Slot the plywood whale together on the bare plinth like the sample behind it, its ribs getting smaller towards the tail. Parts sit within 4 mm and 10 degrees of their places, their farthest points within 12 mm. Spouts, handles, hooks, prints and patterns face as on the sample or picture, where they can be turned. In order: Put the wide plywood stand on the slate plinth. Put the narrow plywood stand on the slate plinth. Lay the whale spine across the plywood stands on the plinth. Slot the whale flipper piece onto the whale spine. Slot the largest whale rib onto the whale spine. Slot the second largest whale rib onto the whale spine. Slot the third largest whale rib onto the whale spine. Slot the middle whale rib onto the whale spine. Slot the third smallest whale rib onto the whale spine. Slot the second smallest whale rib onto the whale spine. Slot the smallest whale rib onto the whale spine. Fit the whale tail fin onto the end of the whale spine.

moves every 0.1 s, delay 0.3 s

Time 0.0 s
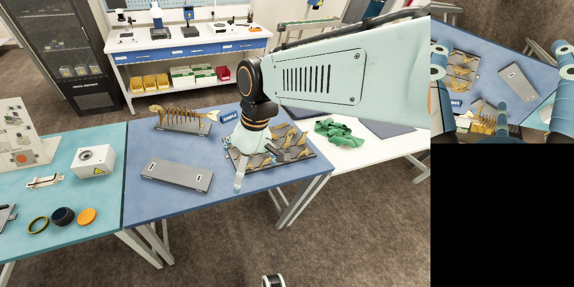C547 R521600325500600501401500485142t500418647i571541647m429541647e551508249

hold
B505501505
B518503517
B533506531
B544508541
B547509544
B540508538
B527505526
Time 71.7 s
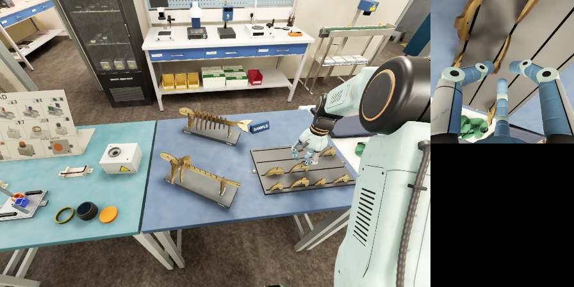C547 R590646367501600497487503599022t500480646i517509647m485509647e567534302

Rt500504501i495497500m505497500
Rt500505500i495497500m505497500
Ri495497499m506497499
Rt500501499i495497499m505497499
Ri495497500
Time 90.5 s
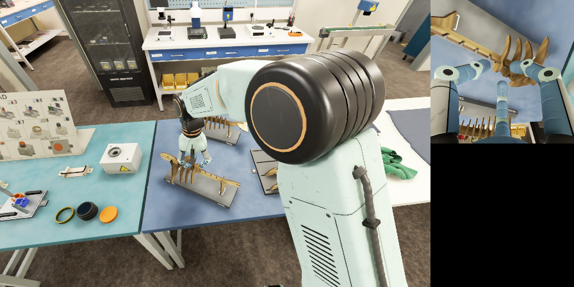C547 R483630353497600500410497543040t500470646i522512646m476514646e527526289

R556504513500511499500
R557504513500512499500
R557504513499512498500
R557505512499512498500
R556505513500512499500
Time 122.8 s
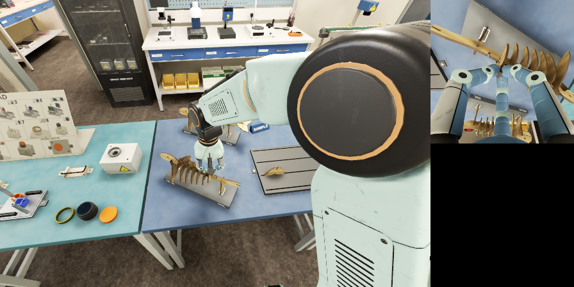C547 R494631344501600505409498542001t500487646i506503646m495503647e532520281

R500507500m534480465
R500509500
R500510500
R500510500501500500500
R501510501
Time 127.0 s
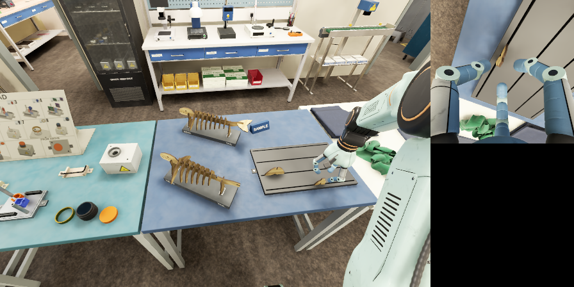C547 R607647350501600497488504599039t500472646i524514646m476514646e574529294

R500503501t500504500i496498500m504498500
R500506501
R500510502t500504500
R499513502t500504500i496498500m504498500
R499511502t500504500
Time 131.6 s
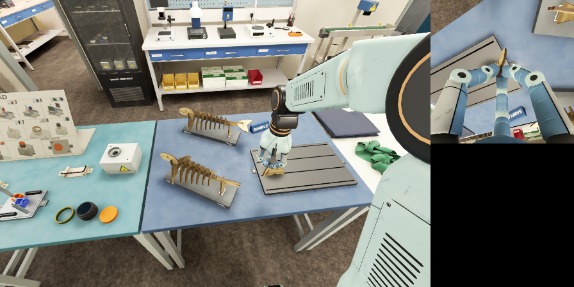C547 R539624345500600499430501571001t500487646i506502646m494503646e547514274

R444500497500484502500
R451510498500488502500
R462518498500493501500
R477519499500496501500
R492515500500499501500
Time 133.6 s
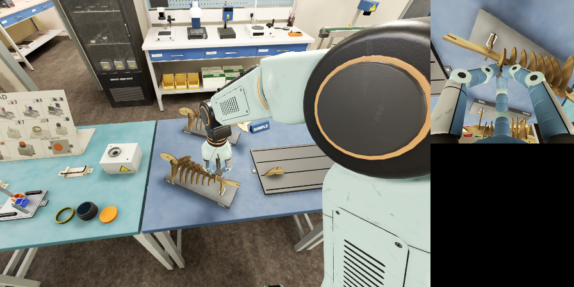C547 R500631342498600501409498542001t500487646i506502646m494503646e535519280

Rt500511494i484492489m516492489
R500503500499500500500t500520488i474486478m526486478
R500505501498500501500t500528481i466481466m534481466
R500507501498500501500
R500508500498500501500
R500509500
R500509500
R499509499
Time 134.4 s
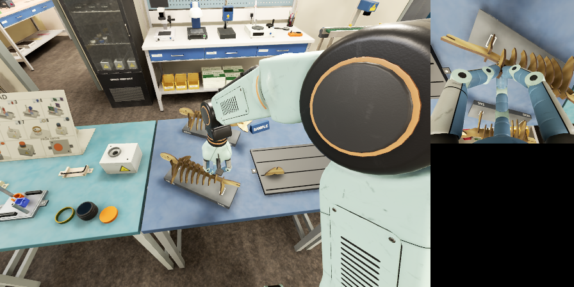C547 R500633342497600499409498542000t500489645i505502645m495502645e535520281

R499510500m531481468
R500508500
R500507500
hold
hold
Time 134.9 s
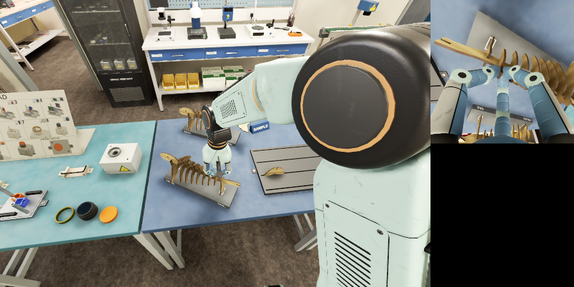C547 R499636342497600498409498542000t500489645i504502645m499502644e534521283

R500502500t500514493i482489486m517489487
R500500501t500499500i499500500m501500500
Rt500498500i502501500m498501500
R500500500t500496500i504501500m496501500
R500495500t500495500i507504499m493504500
R502488501501501499500t500493501i506504500m492504501
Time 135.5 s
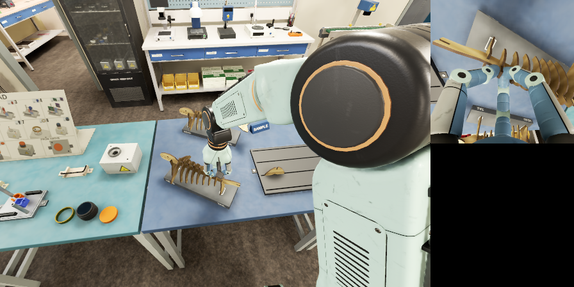C547 R500636343497600498409498542002t500486645i506504646m496504645e534521283

R511481503503505496500t500497501i506504500m492504501
R521478507505509492500t500501501i504502501m494502501
R531483511508514488500
R538492514510519484500
R542497515511521483500
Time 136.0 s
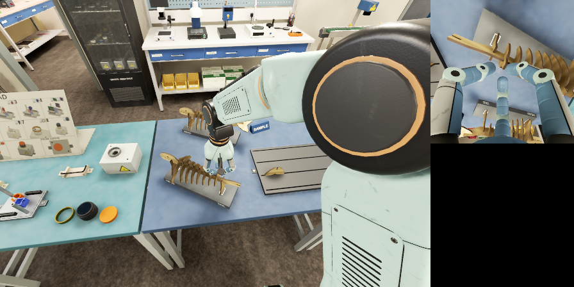C547 R505629344503600503413501549018t500481646i514508646m486508646e536518279

R542500515511520482500
R542502515511520482500
R542503516512521482500
R542507515512520482500
R540513514512520482500
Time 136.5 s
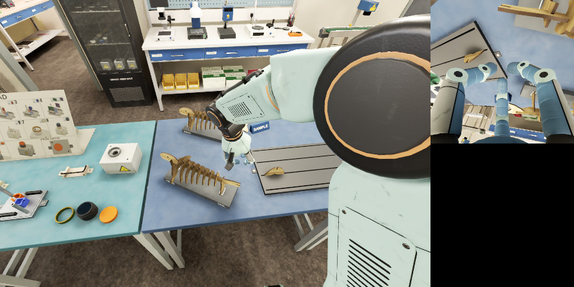C547 R528627353535592515439511578019t500482646i515508646m485509646e537519280

R536523513512521482500
R530531510511519483500
R522536506509516486500
R515538503507512489500
R508529501504506494500
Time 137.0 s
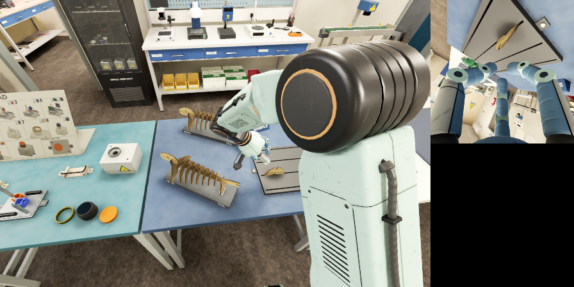C547 R549635360568572513476505597019t500482646i515508646m485509646e532530295

R504518500
R502509499
R501503500500500500500
hold
hold
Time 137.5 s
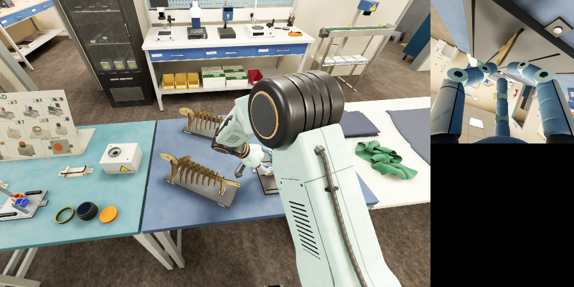C547 R554648361576564510487500599019t500482646i515508646m485509646e528541306

R500502500
R501505500
R503509500
R505511500
R506512500
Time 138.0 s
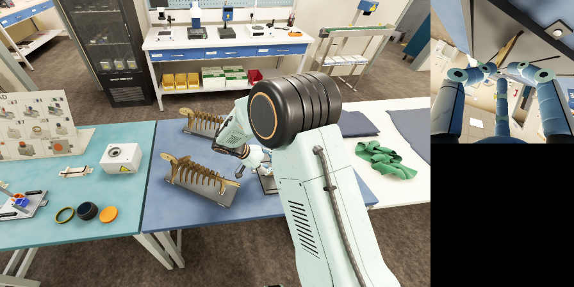C547 R554650361576564510488500599019t500482646i515508646m485509646e528542306

R506512500
R505509501
R504505501
R502503500
hold
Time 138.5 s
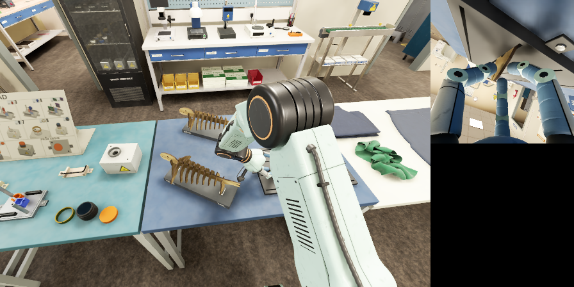C547 R557656362576564510488500599019t500482646i515508646m485509646e529545309

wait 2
Rt500504500i496498500m503498500
hold
Rt500504500i495498500m503498500
Rt500504500i495498500m504498500
Rt500504500i496497500
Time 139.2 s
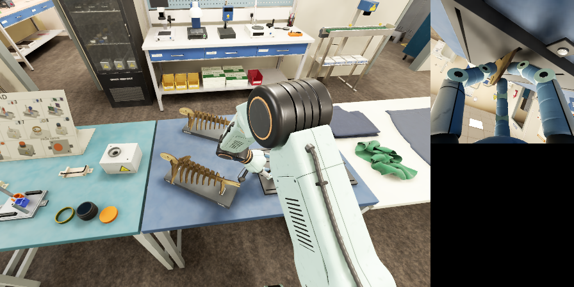C547 R557656362576564510488500599015t500484646i514508647m486508646e529545309

Rt500502500i495497500m504498500
Rt500499500i499499500m504498500
Rm504497500
Ri501500499m504497500
Rm505497500
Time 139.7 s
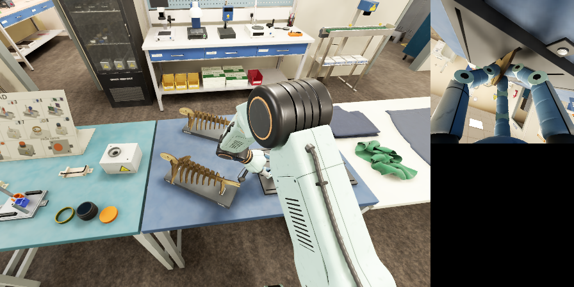C547 R557656362576564510488500599006t500488647i508505648m490506647e529545309

Rt500505498i494496497m504498497
Rt500509496i490494495m507496494
Rm506495495
Rt500507497m507495495
hold
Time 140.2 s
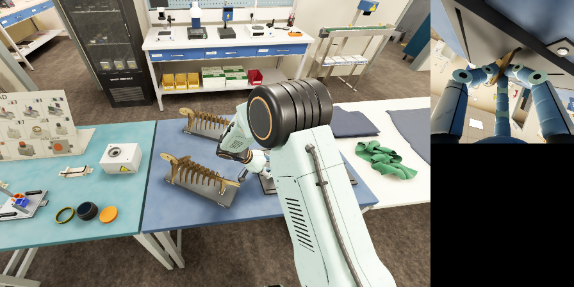C547 R557656362576564510488500599003t500487647i507504646m494504647e529545309

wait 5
R500498500
R500496500
R500493500
R500489499
R500488499
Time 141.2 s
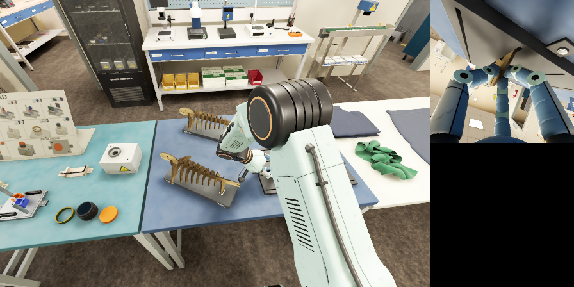C547 R557656362576564510488500599001t500488647i506504646m494504646e529545309

R500492500
R500495501
hold
hold
hold
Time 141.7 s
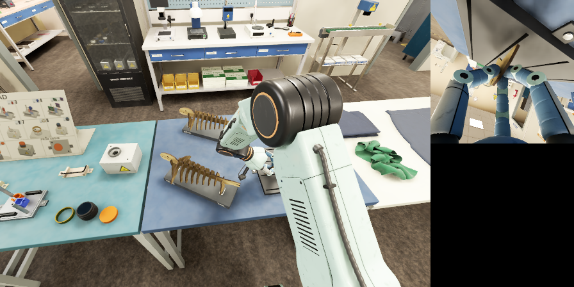C547 R557651361576564510488500599001t500488647i506504646m494504646e530542307

R500494499t500513493i485491490m514491490
R500485499499499499500t500521488i476485481m523486481
R501472496495497496500t500524484i471483475m528483475
R501463492490494492500
R502463485484491488500
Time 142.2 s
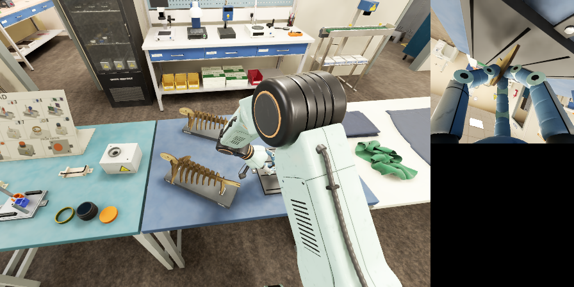C547 R557648361576564510487500599000t500489646i505504646m494504646e530540305

R504467477480489485500t500523485
R505477469478488483500
R507487463478488482500
R508497459478488482500
R507505459479489483500
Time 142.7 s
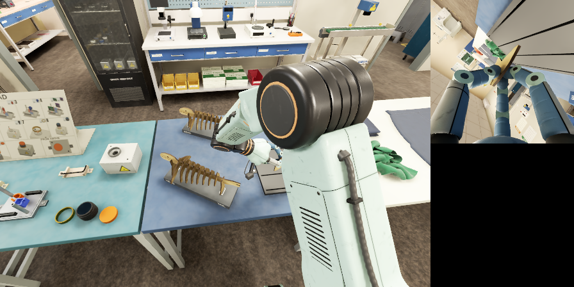C547 R560629351588547508474534590000t500490646i505504645m495504645e529533298

R506510458478489483500
R504513459478489483500
R497515461479489483500
R487516464479488483500
R474514475478488483500
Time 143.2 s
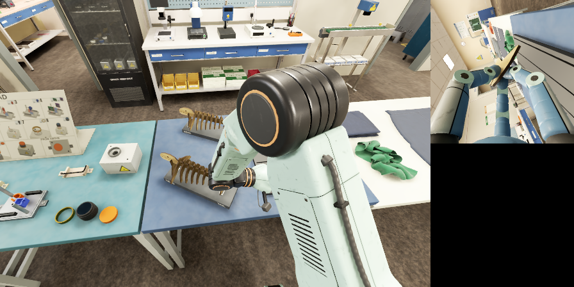C547 R564631328597520516475575561000t500490646i505504645m495504645e520537298

R464511487478489483500
R460508498478489484500
R460506506479489484500
R460504511480489484500
R461503513482490486500
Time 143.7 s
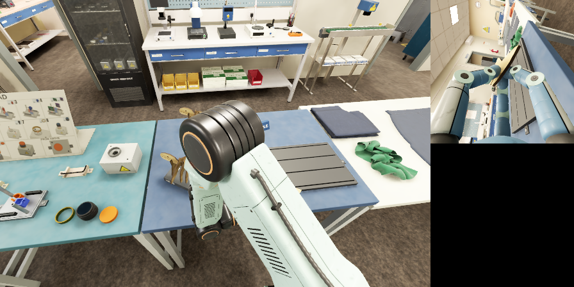C547 R549638318594498535494598521000t500490646i505504645m495504645e499553297

R468502512488493491500
R476501510494497496500
R483500508
R489500506500499500500
R493500504
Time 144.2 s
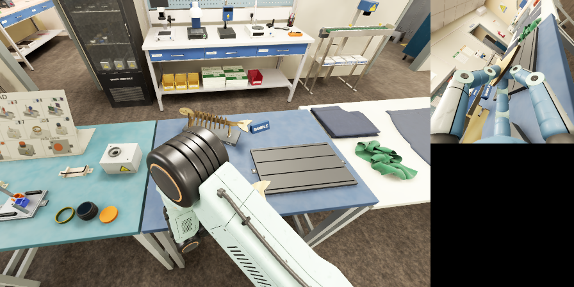C547 R529639324586490549514599495000t500490646i505504645m495504645e489560293

R496500502
hold
hold
hold
R498501501
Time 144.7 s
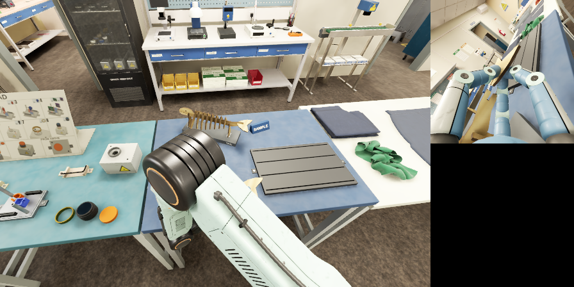C547 R526639325586490550514599495000t500490646i505504645m495504645e488560292

R496502501499500501500
R495502501498500502500
R495501502
R495501503
R494501503
R494500502
R495500503
